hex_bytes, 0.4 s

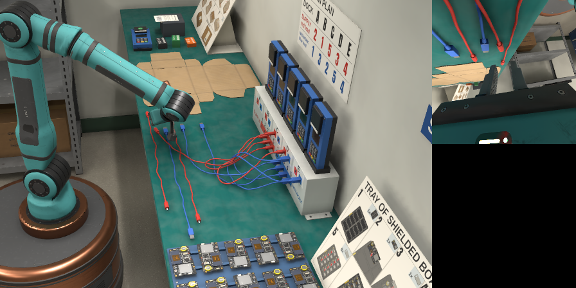R -174 1035 1621, -37 67 65, -87 0 -49, 26. Base. Camera 1098, 2 57 82, 100 -3 0

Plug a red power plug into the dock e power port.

8F57FE9728377FB835D6B800800800
